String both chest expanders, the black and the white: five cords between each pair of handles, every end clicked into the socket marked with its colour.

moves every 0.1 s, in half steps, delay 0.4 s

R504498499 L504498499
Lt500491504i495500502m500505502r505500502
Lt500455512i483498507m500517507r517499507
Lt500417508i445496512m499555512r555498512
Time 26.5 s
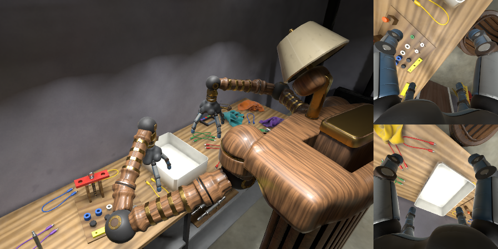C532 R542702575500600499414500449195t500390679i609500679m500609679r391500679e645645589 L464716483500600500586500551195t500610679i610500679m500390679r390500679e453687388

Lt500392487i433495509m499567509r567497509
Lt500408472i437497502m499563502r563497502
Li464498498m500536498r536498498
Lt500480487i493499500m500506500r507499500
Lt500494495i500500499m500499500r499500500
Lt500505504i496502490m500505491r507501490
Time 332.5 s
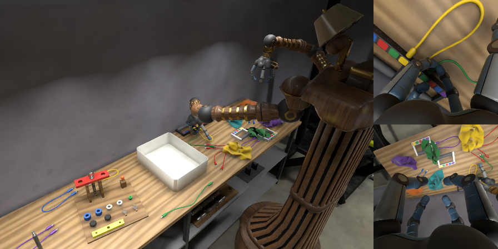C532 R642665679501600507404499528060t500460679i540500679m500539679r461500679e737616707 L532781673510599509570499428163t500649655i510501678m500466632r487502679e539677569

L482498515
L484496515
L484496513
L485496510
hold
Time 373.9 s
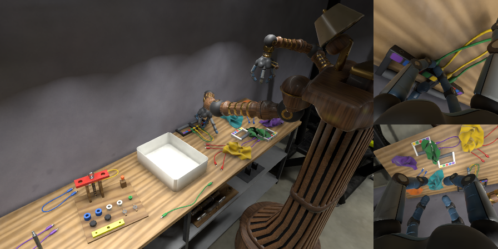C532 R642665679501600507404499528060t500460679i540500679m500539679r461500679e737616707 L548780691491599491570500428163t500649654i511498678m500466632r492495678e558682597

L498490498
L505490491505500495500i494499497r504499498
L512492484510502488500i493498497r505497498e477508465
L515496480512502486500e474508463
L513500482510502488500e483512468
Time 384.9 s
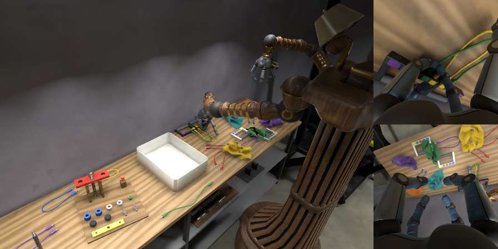C532 R642665679501600507404499528060t500460679i540500679m500539679r461500679e737616707 L548781689491599490568499426163t500649654i511502678m500466632r489503679e557683595

Lr516492490
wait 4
L491498505
L485498508
L482498513
L478498515
L478498515
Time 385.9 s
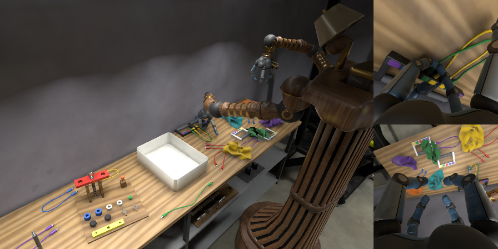C532 R642665679501600507404499528060t500460679i540500679m500539679r461500679e737616707 L548781689491599490568499426163t500649654i511504678m500466632r489504679e557683595

L478498515
hold
hold
L492500499
L499500492
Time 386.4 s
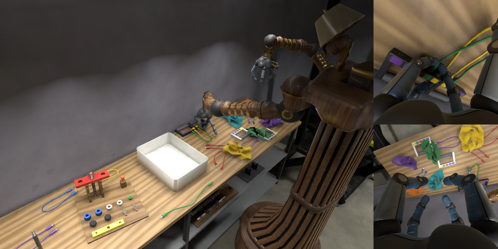C532 R642665679501600507404499528060t500460679i540500679m500539679r461500679e737616707 L546781691492599490568498426163t500649654i511510678m500466632r488510679e559682598

L504500487
L508500487e492502489
L504500489e495498497
hold
hold
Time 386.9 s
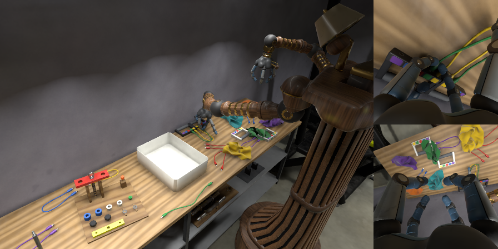C532 R642665680501600507404499528060t500460679i540500679m500539679r461500679e737616707 L547781691492599490568499426163t500649654i511508678m500466632r488508679e558683597

hold
L494502501
L490502503
L487500508
L483500511
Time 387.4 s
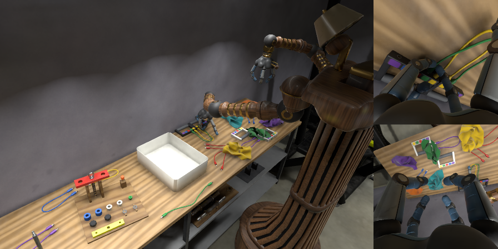C532 R642665680501600507404499528060t500460679i540500679m500539679r461500679e737616707 L548781689491599491568499426163t500649654i511500678m500466632r488500679e556682594

L480502513
L478502515
L478500515
L480500513
L481498511
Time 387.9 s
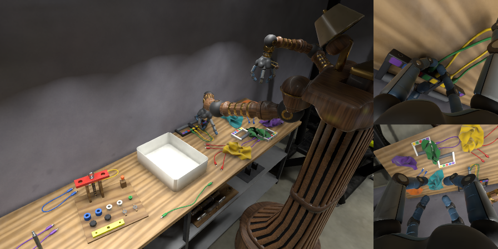C532 R642665679501600507404499528060t500460679i540500679m500539679r461500679e737616707 L547781690492599490568498426163t500649654i511506678m500466632r488506679e558682596

L481498509
L481498509
hold
L492510499
hold
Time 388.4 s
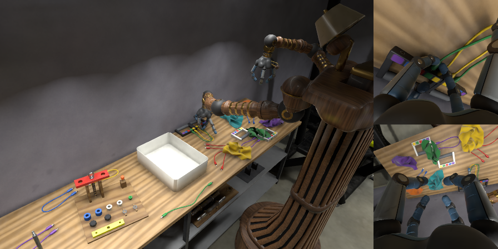C532 R642665679501600507404499528060t500460679i540500679m500539679r461500679e737616707 L545781692492599490568498426163t500649654i512512678m500466632r488512679e560682599

L494514499
L494514501
hold
L496512499
L502512490
